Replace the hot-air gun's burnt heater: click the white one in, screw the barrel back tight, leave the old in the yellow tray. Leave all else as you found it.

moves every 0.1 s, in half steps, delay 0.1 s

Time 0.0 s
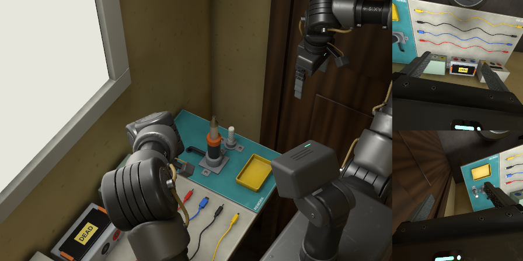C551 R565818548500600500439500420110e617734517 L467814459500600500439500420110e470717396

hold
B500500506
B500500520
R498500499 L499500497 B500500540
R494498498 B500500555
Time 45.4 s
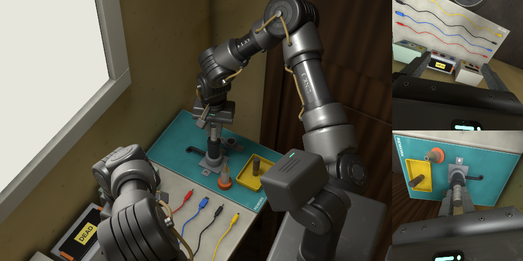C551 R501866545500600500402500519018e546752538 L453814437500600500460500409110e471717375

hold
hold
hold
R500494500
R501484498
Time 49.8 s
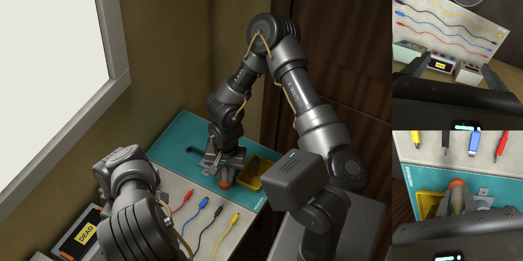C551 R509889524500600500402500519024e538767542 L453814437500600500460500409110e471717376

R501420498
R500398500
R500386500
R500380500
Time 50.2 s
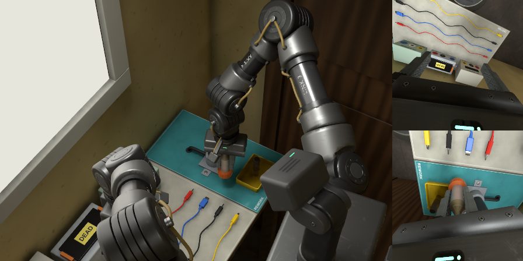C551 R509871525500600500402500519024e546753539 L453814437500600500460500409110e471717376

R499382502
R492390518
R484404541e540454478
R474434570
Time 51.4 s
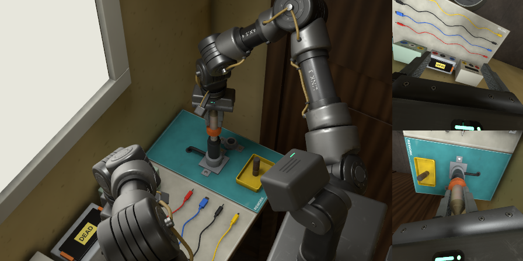C551 R501856545500600500402500519024e550746536 L453814437500600500460500409110e471717376

R500532500
hold
R501504498
hold
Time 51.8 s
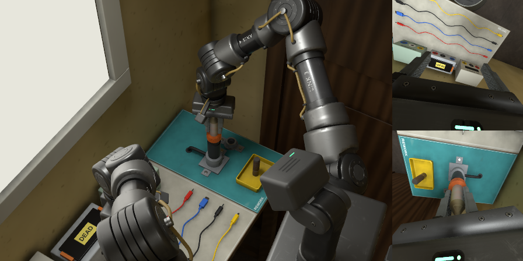C551 R501862545500600500402500519024e548750538 L453814437500600500460500409110e471717376

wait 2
R500502500
R500506500
R500508500
R500508500
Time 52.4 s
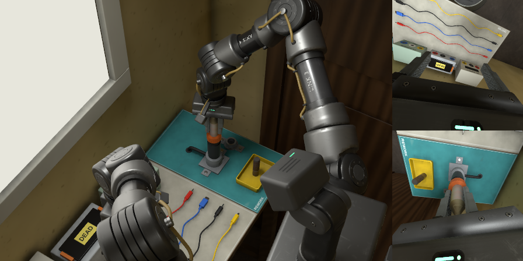C551 R501862545500600500402500519024e548750538 L453814437500600500460500409110e471717376

hold
hold
hold
R499504497
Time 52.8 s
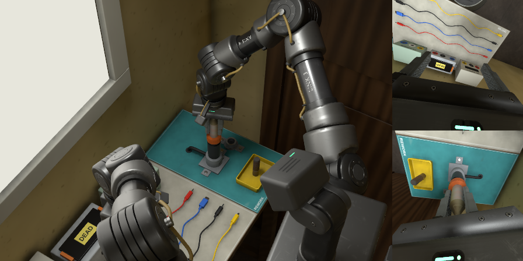C551 R501863545500600500402500519024e547751538 L453814437500600500460500409110e471717376

R499508497500506500500
R500508500500532500500
R500502500499564502500
R500502500500594500500
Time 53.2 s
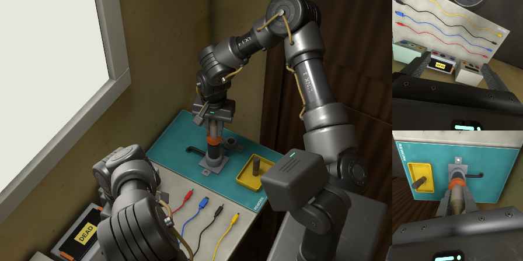C551 R501864545500600500405500533024e547752538 L453814437500600500460500409110e471717376

R498502499500612500500
R498502499500618500500e516524513
R498502499500622500500
R498502499500622500500
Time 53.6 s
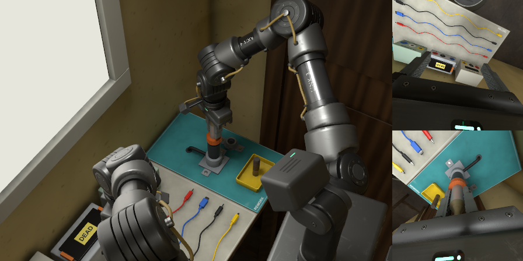C551 R502864545500600500462500593024e550756541 L453814437500600500460500409110e471717376

R497502501502624501500
R497502501502622501500
R499502502502622501500
R499502502502622501500
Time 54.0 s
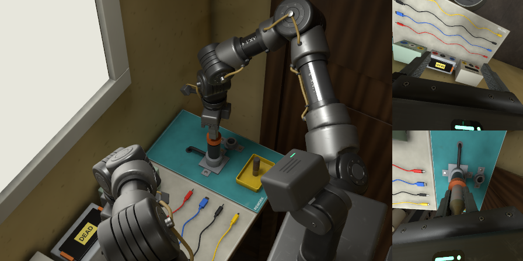C551 R502864545500600500534500594024e552758542 L453814437500600500460500409110e471717376

R499502502500622500500
R499502502500622500500e509520508
R499502502502622501500
R499502502500622500500
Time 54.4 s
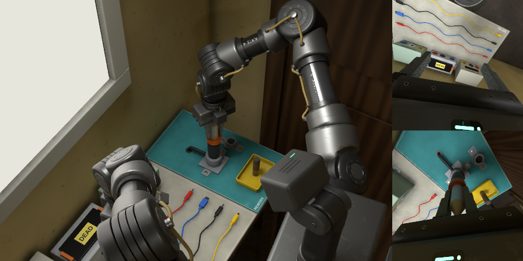C551 R501864545500600500592500538024e553761543 L453814436500600500460500409110e471717376

R499502502500622500500
R499502502500624500500e504520506
R499502502500622500500
R499502502500620500500e498500499
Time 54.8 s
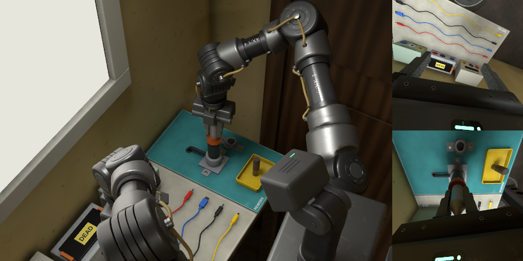C551 R501865545500600500590500457024e555764544 L453814436500600500460500409110e471717376

R501502503501620498500
R501502503500620500500
R501502503500622500500
R502502501500622500500e496496498
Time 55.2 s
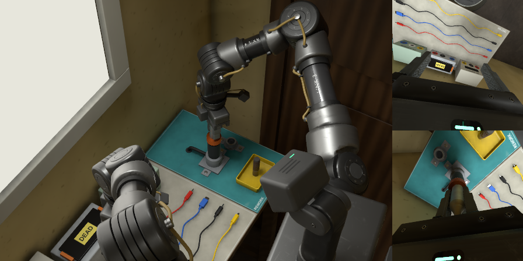C551 R501865545500600500529500404024e555765545 L453814436500600500460500409110e471717376

R502502501500618500500
R502502501500600500500
R500502500500576500510
R500502500500544500500
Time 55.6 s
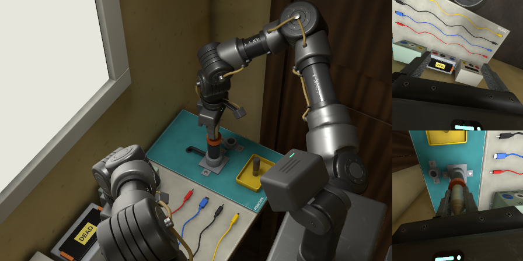C551 R501865545500600500452500413026e555765545 L453814437500600500460500409110e471717376

hold
hold
hold
hold
R500500500500468500500
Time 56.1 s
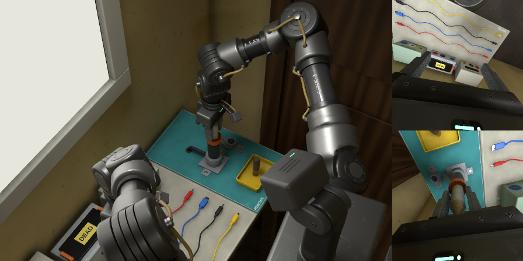C551 R501865545500600500445500417034e555765545 L453814437500600500460500409110e471717376

R500500500500432500500
R500500500500402500500
R501498498500390500500e497490497
R501498498500382500500
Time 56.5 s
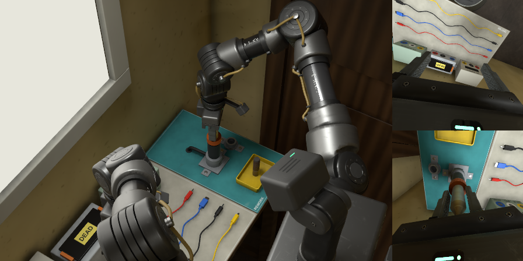C551 R501865545500600500500500400034e554763544 L453814437500600500460500409110e471717376

R501498498500380500500
R500498500501378498500
R500498500500378500500e493488495
R500498500500380500500
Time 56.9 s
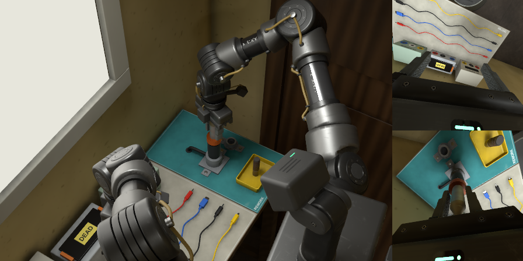C551 R501865545500600500567500426034e553761543 L453814437500600500460500409110e471717376

R500500500500380500500
R500500500500378500500
R501500498500380500500
R501498498500380500500
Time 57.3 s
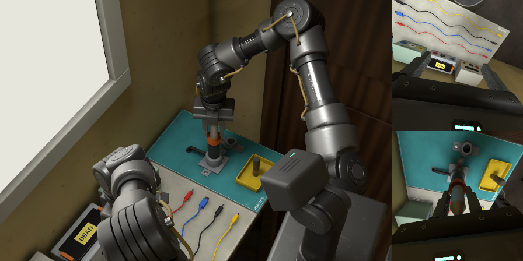C551 R501865545500600500600500509034e551757541 L453814437500600500460500409110e471717376

R500498500500380500500
R500498500500378500500e494488493
R500498500500378500500
R500500500500380500500
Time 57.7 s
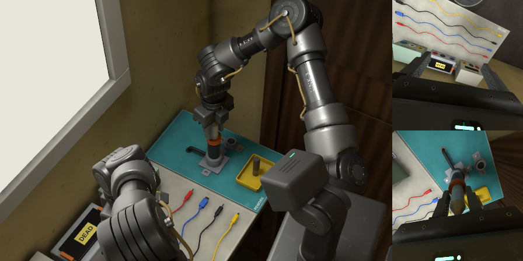C551 R501865545500600500568500573034e549755540 L453814437500600500460500409110e471717376

R500500500500380500500
R501500498500378500500
R501498498500378500500
R500498500500378500500
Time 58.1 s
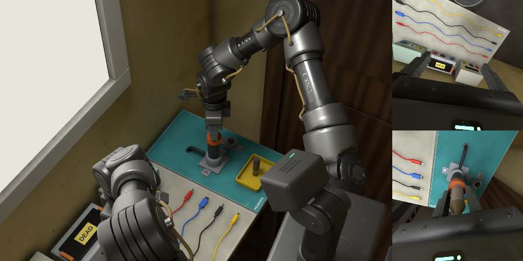C551 R501865545500600500492500600034e547752538 L453814437500600500460500409110e471717375

R500498500500378500500
R500500500498380499500e497494497
R501500498498384499500e503502503
R501500498500400500500
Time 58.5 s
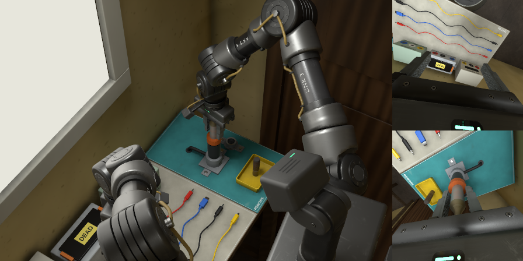C551 R501864545500600500421500561034e544749536 L453814437500600500460500409110e471717375

R500500500500422500466
R500500500500456500500
R500498500
R501498498500498500500
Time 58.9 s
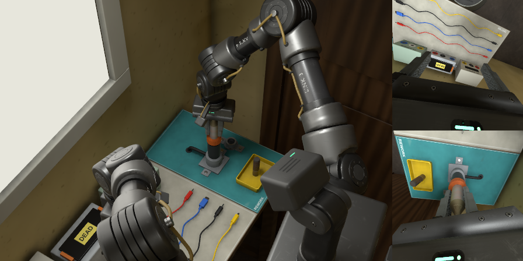C551 R501865545500600500402500519024e544748536 L453814437500600500460500409110e471717376

hold
hold
hold
R501498498500532500500
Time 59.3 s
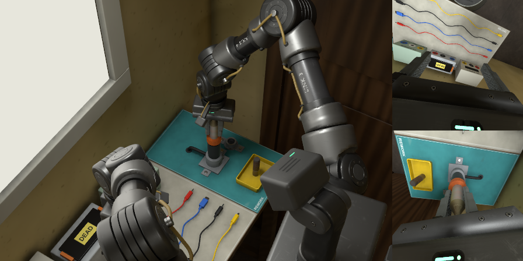C551 R501865545500600500402500519024e544748536 L453814437500600500460500409110e471717376

R501498498500566500500
R501498498500596500500
R501498498500612500500
R501498498500620500500
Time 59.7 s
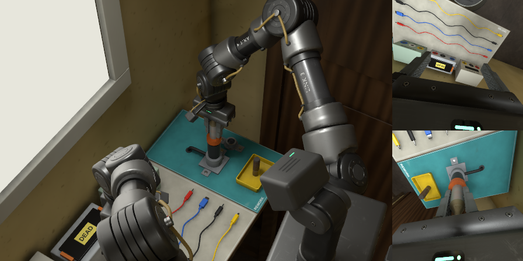C551 R501865545500600500422500562024e545749537 L453814437500600500460500409110e471717376

R501498498500622500500
R500498500500620500500
R500498500500622500500
R500498500500622500500e519522512
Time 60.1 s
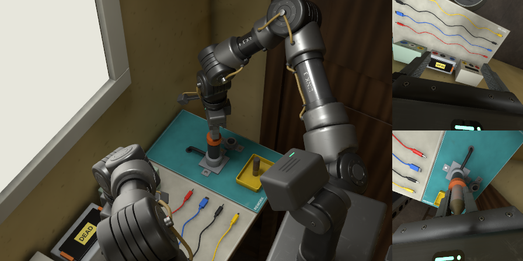C551 R502865545500600500493500600024e548753539 L453814437500600500460500409110e471717376

R500498500500622500500
R500498500500620500500
R500498500502620501500
R500498500502622501500
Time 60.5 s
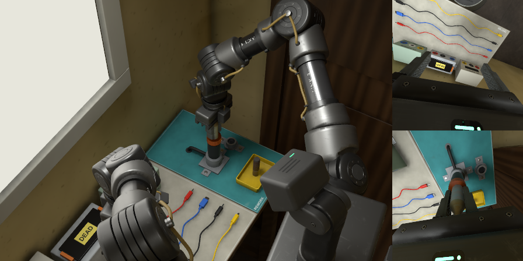C551 R501865545500600500569500572024e551757541 L453814437500600500460500409110e471717375

R500498500500622500500
R500498500500622500500
R502498501500622500500
R502498501500620500500
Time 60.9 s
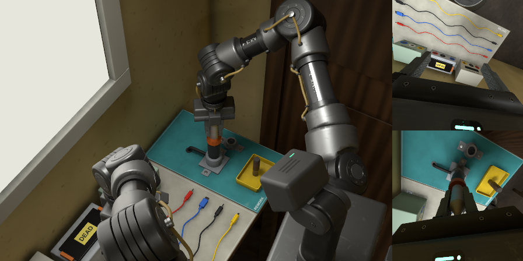C551 R501865545500600500599500487024e553760543 L453814437500600500460500409110e471717375

R502498501500622500500e509518508
R502498501500620500500
R502498501500620500500
R502498501501622498500
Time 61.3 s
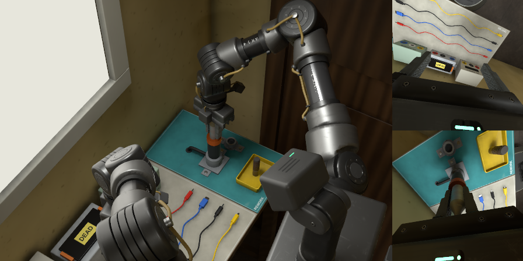C551 R501865545500600500566500424024e554762544 L453814437500600500460500409110e471717376

R502498501500622500500
R503498499500622500500
R503498499500618500500e500502500
R503498499500600500500
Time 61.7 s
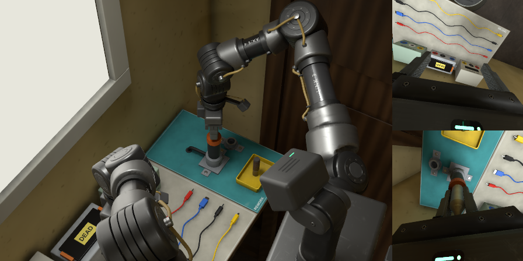C551 R501865545500600500488500401024e555765545 L453814437500600500460500409110e471717376

R503498499500578500510
R503498499500544500500
R503498499500518500500
hold
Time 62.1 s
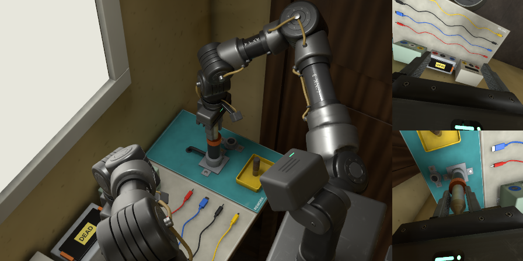C551 R502865545500600500445500416034e555765545 L453814437500600500460500409110e471717376

hold
hold
hold
hold
R500500500500468500500
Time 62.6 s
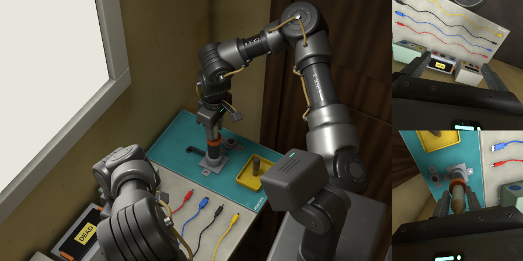C551 R502865545500600500445500417034e555765545 L453814437500600500460500409110e471717376

R500500500500432500500
R498498499500402500500
R501498498500388500500
R501498498500380500500
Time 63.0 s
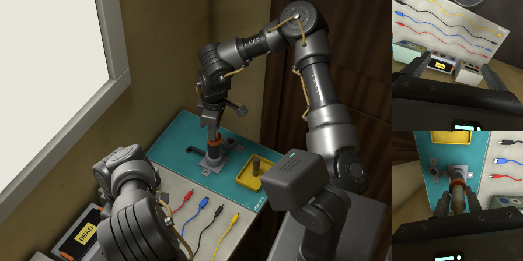C551 R501865545500600500490500400034e554762544 L453814437500600500460500409110e471717376

R501500498501380498500
R500500500500380500500e492490494
R500500500500378500500
R500500500500380500500
